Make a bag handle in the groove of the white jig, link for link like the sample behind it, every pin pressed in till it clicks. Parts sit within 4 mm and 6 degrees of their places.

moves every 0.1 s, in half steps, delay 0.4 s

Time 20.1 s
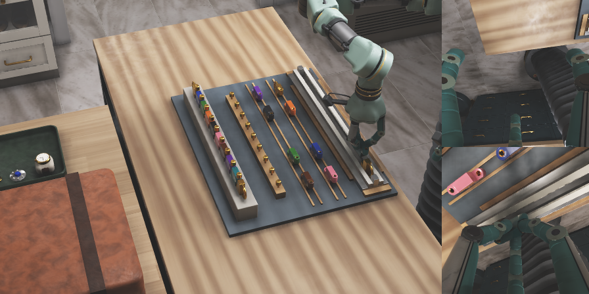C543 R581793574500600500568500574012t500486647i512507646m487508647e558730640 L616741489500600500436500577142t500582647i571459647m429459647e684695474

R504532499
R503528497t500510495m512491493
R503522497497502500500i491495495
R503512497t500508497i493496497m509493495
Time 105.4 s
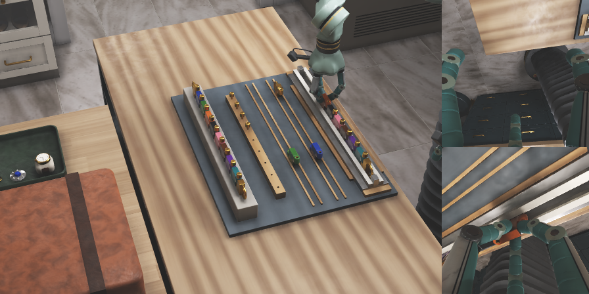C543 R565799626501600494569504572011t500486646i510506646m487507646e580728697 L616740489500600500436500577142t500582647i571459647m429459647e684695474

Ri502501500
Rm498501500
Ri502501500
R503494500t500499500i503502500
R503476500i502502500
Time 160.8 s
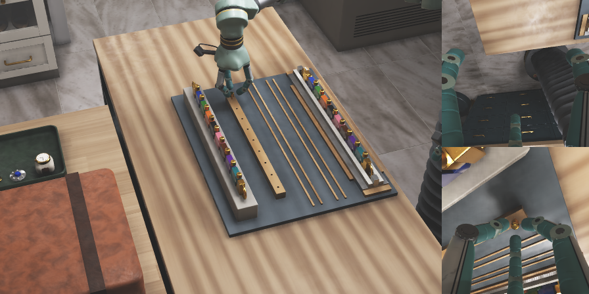C543 R503799634500600500568500574021t500481646i516509646m484509647e564732670 L616741489500600500436500577142t500582647i571459647m429459647e684695474

Rt500504500i496498500m504498500
Rm504497500
Rt500505500i496498500m504497500
Rt500504500i495498500m505497500
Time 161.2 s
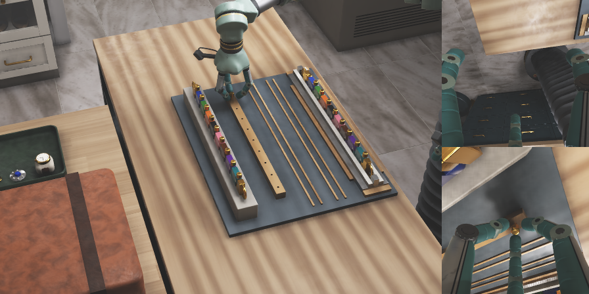C543 R503801634500600500568500574021t500481646i516509646m484509647e564733670 L616740489500600500436500577142t500582647i571459647m429459647e684695474

Rt500504500i496498500m505497500
Ri498499500m503499500
Rt500503498i495497497m505497497
R503498500t500507496i489494493m510494493
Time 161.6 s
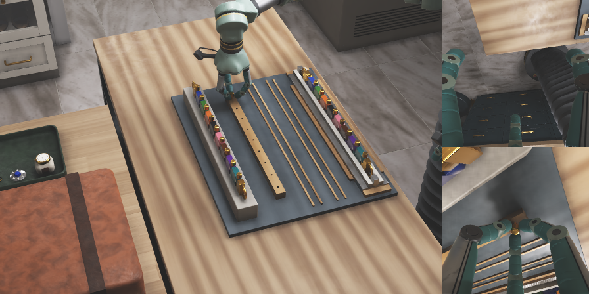C543 R503801634500600500568500574012t500486646i513507647m488507647e564733670 L616741489500600500436500577142t500582647i571459647m429459647e684695474

R503496500t500510494i486492491m514492490
R503482500
R504464499m513493492
R504448499
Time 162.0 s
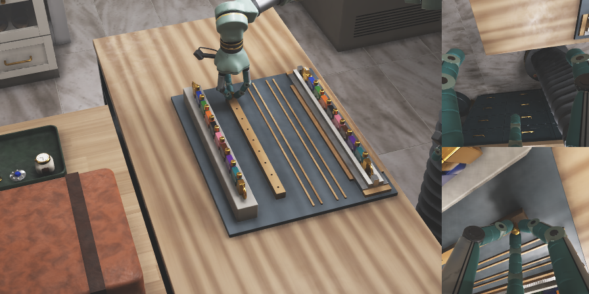C543 R503801634500600500568500574009t500488647i511506647m490506647e564733670 L616740489500600500436500577142t500582647i571459647m429459647e684695474

R510440502
R535448510
R568460520
R599472528
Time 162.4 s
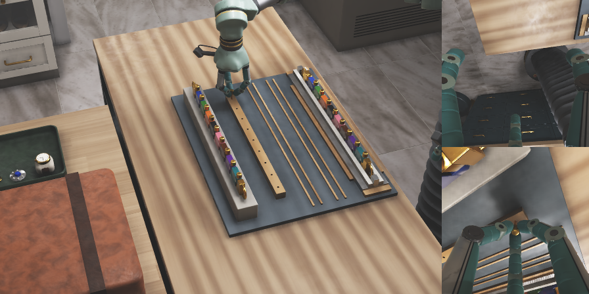C543 R503798634500600500568500574007t500488646i510506646m490505646e564732670 L616741489500600500436500577142t500582647i571459647m429459647e684695474

R617476534
R625478535
R628480535
R628480535
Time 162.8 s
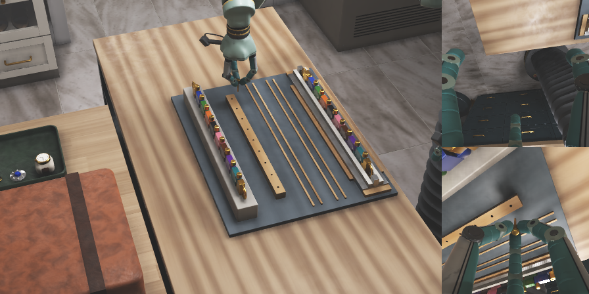C543 R509790636500600500568500574007t500488646i510506646m490505646e566728675 L616741489500600500436500577142t500582647i571459647m429459647e684695474

R627480533
R625482535
R618486533
R599492528e553498549
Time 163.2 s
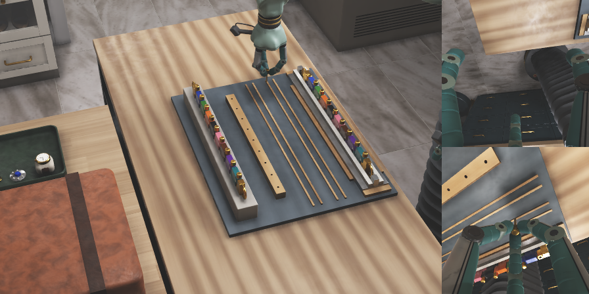C543 R530787642499600500568500574007t500488646i510506646m490505646e576727692 L616740489500600500436500577142t500582647i571459647m429459647e684695474

R574496521e537502534
R545498512e520504517
Re505502506
hold
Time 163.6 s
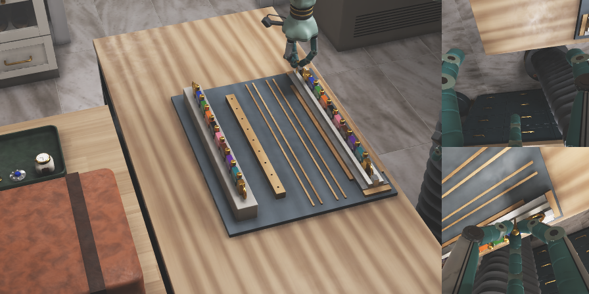C543 R550785648499600500568500574007t500488646i510506646m490505646e589725705 L616741489500600500436500577142t500582647i571459647m429459647e684695474

R503498500
Ri488492492m512493493
hold
R501504502t500515492i482489487m518489488
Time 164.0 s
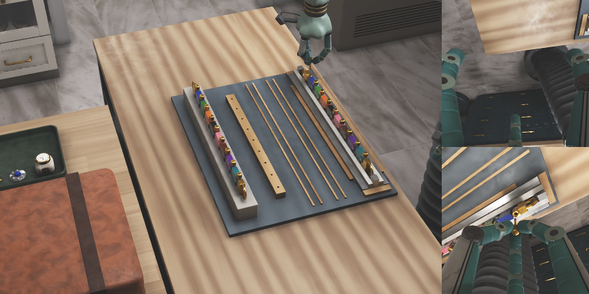C543 R557785650500600500568500574007t500488646i510506646m490505646e594725710 L616740489500600500436500577142t500582647i571459647m429459647e684695474

R500516503t500517490i479487485m521487485
R500528503t500518490i479487485
R501532502
R503532500
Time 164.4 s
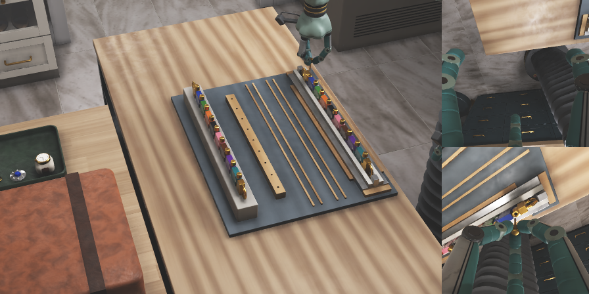C543 R557785650500600500568500574007t500488646i510506646m490505646e594725710 L616741489500600500436500577142t500582647i571459647m429459647e684695474

R504530499
R504522499
hold
Rt500509495i489493493m511493493
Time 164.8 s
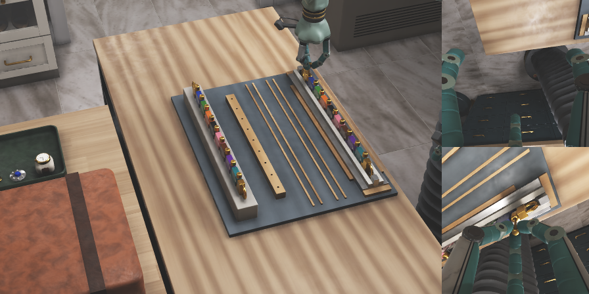C543 R557790650500600500568500574006t500489646i510505646m490505646e594725710 L616741489500600500436500577142t500582647i571459647m429459647e684695474

Rt500499500i499500500m501500500
Rt500499500i501501500m499501500
Rt500498500i502501500m498501500
Rt500497500i503501500m497502500
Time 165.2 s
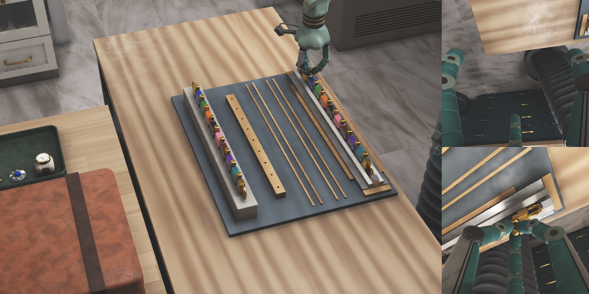C543 R557794650500600500568500574007t500489646i510505646m490505646e594725710 L616741489500600500436500577142t500582647i571459647m429459647e684695474

hold
Ri502501500m498501500
Rt500499500i501501500m498501500
R503484500t500499500i501501500m498501500
R504466499i501501500
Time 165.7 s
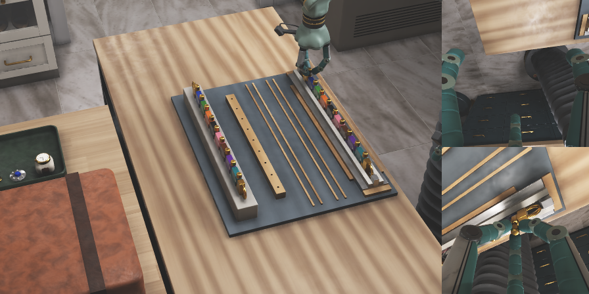C543 R557794650500600500568500574013t500485646i512507646m488507646e594725710 L616741489500600500436500577142t500582647i571459647m429459647e684695474

R504460499t500504500i496498500m504498500
R504470499i496498500m504498500
Rm504498500
Rt500504500i496498500m504498500
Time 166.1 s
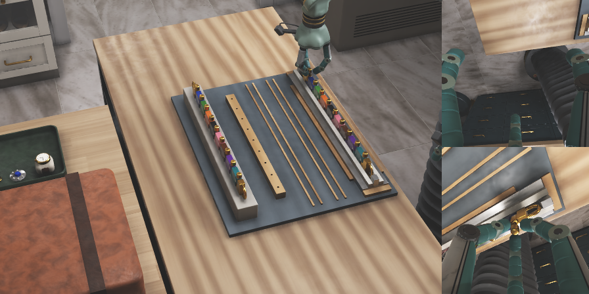C543 R557793650500600500568500574018t500483646i514508646m485508646e594725710 L616741489500600500436500577142t500582647i571459647m429459647e684695474

Rt500504500i496498500m504498500
Rt500504500i496498500m504498500
Rt500504500i496498500m505498500
Rt500504500i496498500m505497500
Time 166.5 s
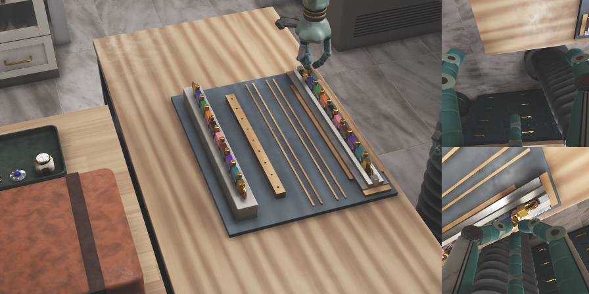C543 R557788650500600500568500574010t500487646i511506646m489506647e594725710 L616741489500600500436500577142t500582647i571459647m429459647e684695474

R503506500t500504501i496498500
R503522500t500503498i495497497m505497497
R503534500t500505497i493496496m507496496
R501540502t500505497i493496496m508495496
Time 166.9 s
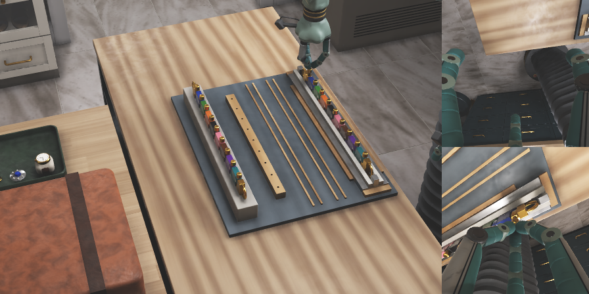C543 R557788650500600500568500574001t500492647i507504647m493504647e594725710 L616741489500600500436500577142t500582647i571459647m429459647e684695474

R503538503t500508497i490494495m510494495
R501528502
hold
hold
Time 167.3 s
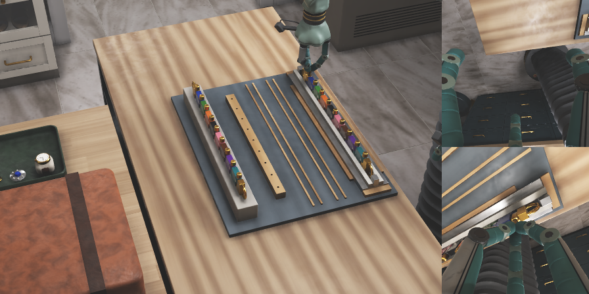C543 R557791650500600500568500574000t500493647i507504647m494504647e594725710 L616740489500600500436500577142t500582647i571459647m429459647e684695474

hold
R501476504
R502434506t500506497i491494495
R502404511t500499499i498499498m502499497e507498508
R507396520t500484500i512507500m487507499e511498509
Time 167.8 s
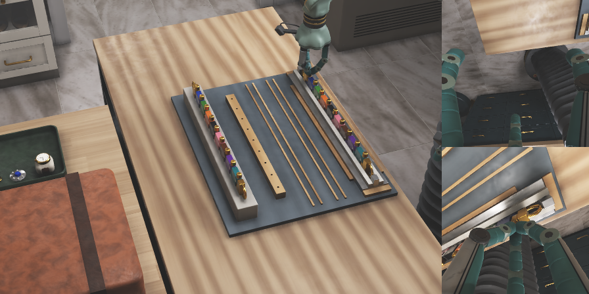C543 R557793650499600500568501574000t500493647i506504647m494504648e594725710 L617741489500600500436500577142t500582647i571459647m429459647e684695474

R513402536t500480499i522513499m478513499e522500516
R515408551t500477500i521512500m479512500
R515420563t500486500i514508500m486508500
R512430566
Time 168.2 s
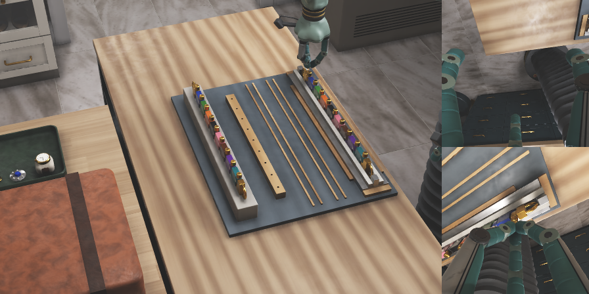C543 R556786651500600500568500574000t500492647i507503647m494504648e595725710 L615741489500600500436500577142t500582647i571459647m429459647e684695474

R510446557
R510460542
R507476523
hold
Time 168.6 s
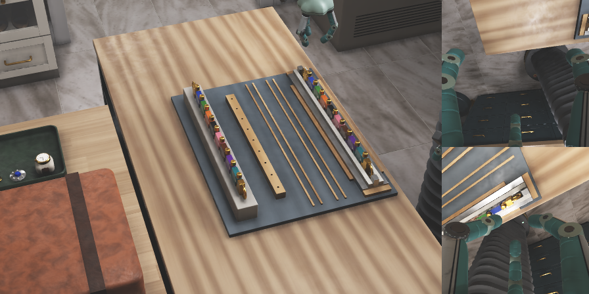C543 R558770659500600500568500574047t500468647i527515647m473515647e600724714 L616740489500600500436500577142t500582647i571459647m429459647e684695474

hold
hold
hold
hold
